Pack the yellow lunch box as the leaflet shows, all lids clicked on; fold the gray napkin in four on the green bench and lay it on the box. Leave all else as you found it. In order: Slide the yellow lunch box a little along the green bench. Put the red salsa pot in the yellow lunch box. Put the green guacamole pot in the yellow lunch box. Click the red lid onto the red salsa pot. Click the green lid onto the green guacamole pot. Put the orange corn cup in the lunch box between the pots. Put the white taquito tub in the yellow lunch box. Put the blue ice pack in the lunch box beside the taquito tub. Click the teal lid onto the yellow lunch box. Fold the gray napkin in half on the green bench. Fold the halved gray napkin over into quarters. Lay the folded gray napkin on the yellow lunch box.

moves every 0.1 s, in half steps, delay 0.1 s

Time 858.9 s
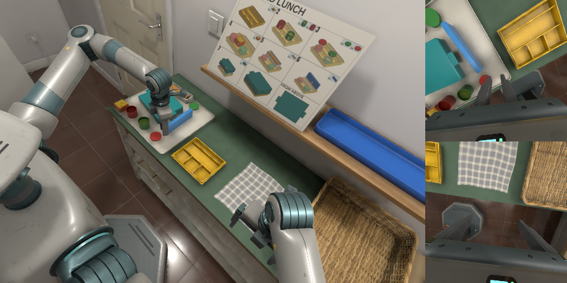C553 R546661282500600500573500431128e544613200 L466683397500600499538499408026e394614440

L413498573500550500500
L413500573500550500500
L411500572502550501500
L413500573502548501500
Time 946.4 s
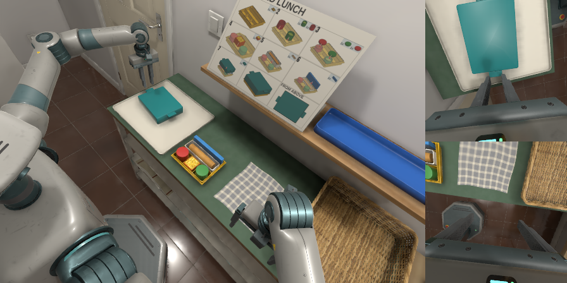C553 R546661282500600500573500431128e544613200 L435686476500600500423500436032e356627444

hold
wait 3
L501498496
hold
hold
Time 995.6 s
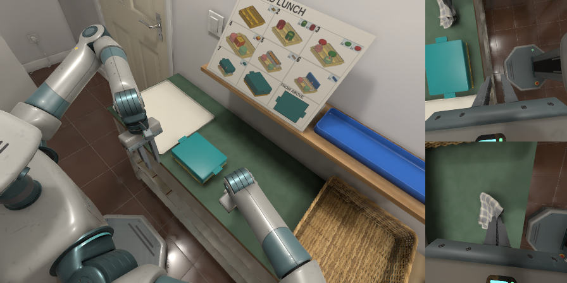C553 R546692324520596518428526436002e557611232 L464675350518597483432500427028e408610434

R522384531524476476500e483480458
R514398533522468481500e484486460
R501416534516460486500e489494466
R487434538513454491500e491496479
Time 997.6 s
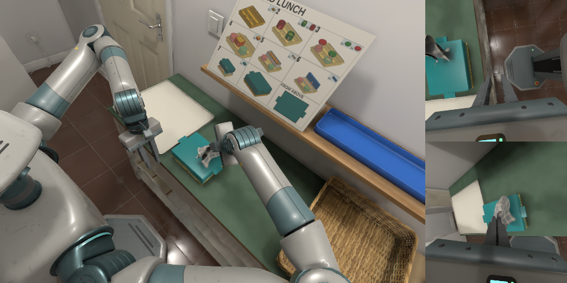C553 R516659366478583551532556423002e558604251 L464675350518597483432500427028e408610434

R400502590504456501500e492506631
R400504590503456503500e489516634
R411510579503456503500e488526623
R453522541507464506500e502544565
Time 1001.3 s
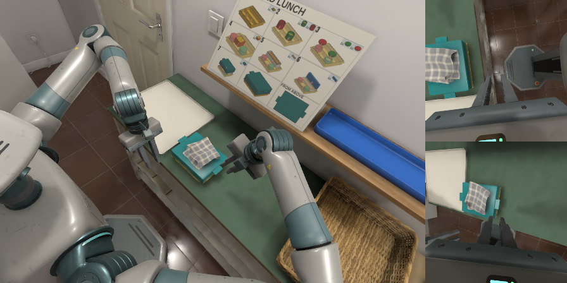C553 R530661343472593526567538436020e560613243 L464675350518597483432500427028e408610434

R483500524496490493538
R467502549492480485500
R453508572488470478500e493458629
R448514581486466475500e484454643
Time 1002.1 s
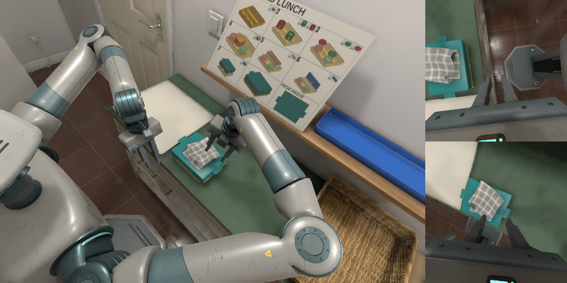C553 R520665360485598510587518453058e557604270 L464675350518597483432500427028e408610434

R456562568490468478500e464502625
R461568556490470478500
R470570539492476483500
R479566523495484488500
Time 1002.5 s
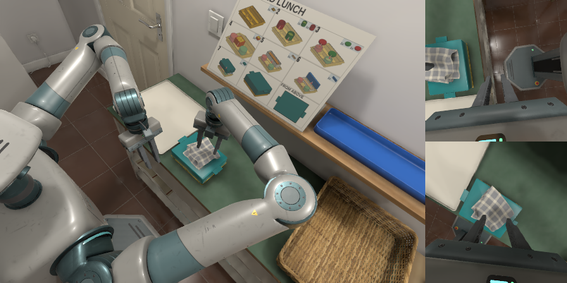C553 R513675371496600501595504468058e552603290 L464675350518597483432500427028e409610434

R488552511
R493540502
R498528499501498498500
R498524499
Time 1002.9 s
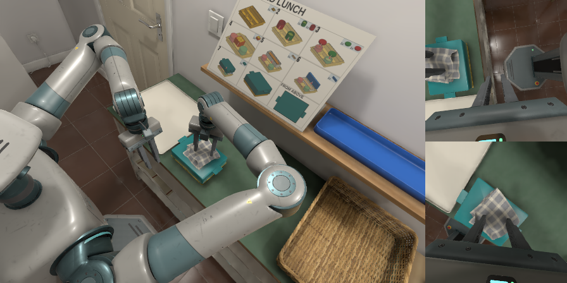C553 R511683373499600499596500473058e550607298 L464675350518597483432500427028e408609434

R498522499
R499520498
R499514498
R496506499
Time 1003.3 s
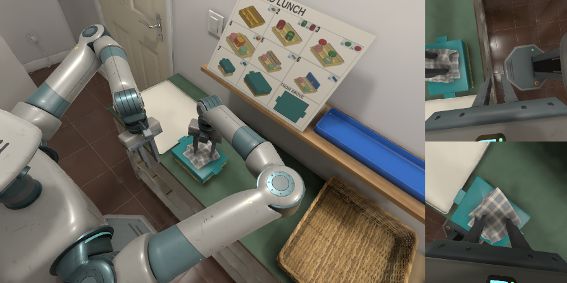C553 R511687373500600499597500474058e550609299 L464675350518597483432500427028e408610434

R484498499
R470494502
R457490504e485488523
R451488505e483486524
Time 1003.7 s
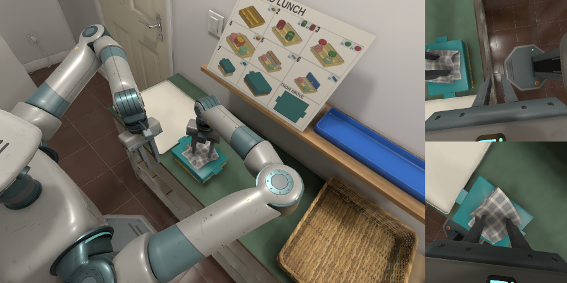C553 R509687373500600499596500474058e550609300 L464675350518597483432500427028e408610434

R455480504e484484520
R464470502e485482515
R477460502e488478507 L499498498
R487454501
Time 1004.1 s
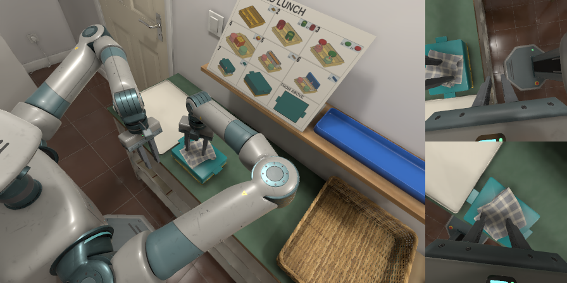C553 R502684374500600500597500474058e547606303 L464675350518597483432500427028e408610434

R494464498
hold
R499490498
hold
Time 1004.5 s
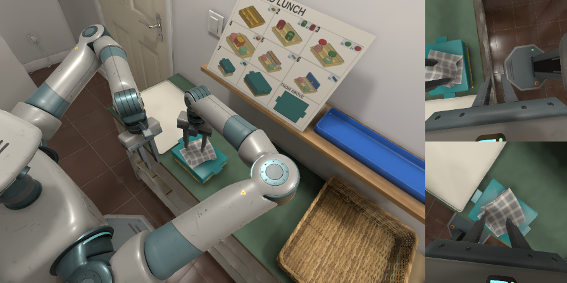C553 R501679374500600500596500474058e546603303 L464675350518597483432500427028e408610434

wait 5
R499500498
hold
hold
R511466484500510500522
R523436469500520500500
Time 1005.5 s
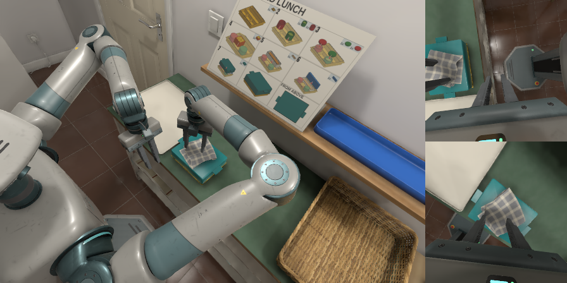C553 R501679374500600500596500474058e546603303 L464675350518597483432500427028e408610434

R542414447500528500500
R554416426500534500500e519460410
R565426410500534500500e526468393
R572440402500534500500e527476383
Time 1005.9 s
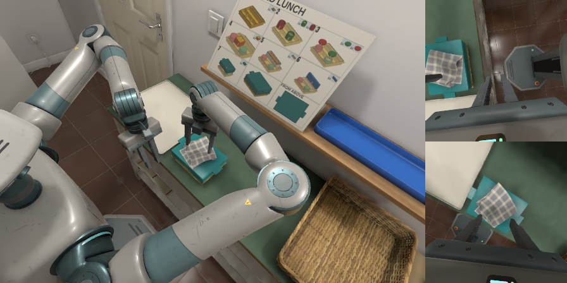C553 R506668367500600500592500462080e548598293 L464675350518597483432500427028e408610434

R576454395500532500500e529490377
R574464392498530499500e527500377
R569472397498526499500e524508386
R561480411498520499500e518510401
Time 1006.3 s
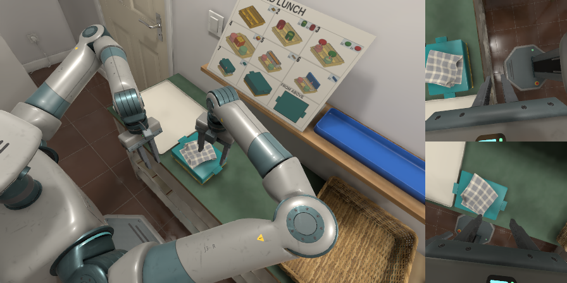C553 R518660352500600500584500446080e552595274 L464675350518597483432500427028e408610434

R540488439498514499500e512510435
R520494466
hold
R499498496
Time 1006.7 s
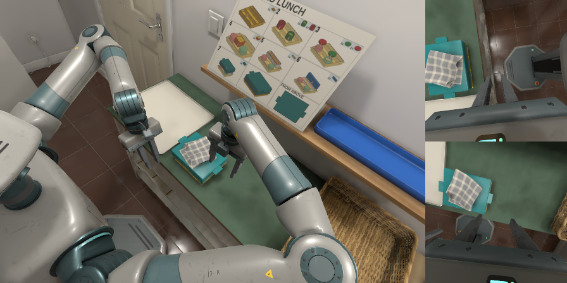C553 R526658341500600500579500438080e555596260 L464675350518597483432500427028e408610434

hold
hold
hold
hold
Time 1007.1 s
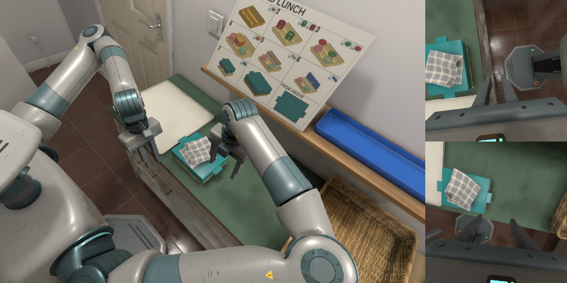C553 R526658340500600499578500438080e555596260 L464675350518597483432500427028e408610434

hold
hold
hold
hold
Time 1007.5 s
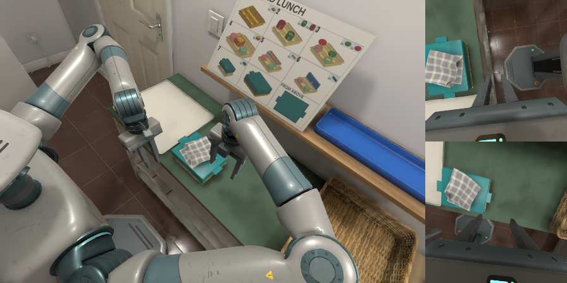C553 R526658340500600499578500438080e555596260 L464675350518597483432500427028e409609434

hold
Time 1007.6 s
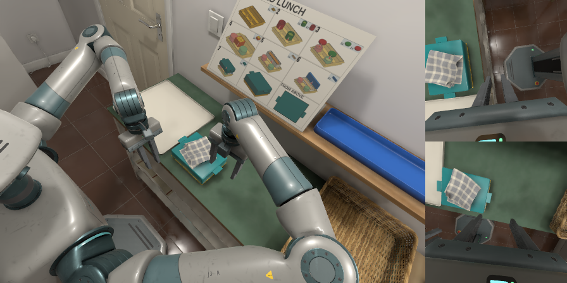C553 R526658340500600499578500438080e555596260 L464675350518597483432500427028e409609434

hold
hold
hold
R498498499
done
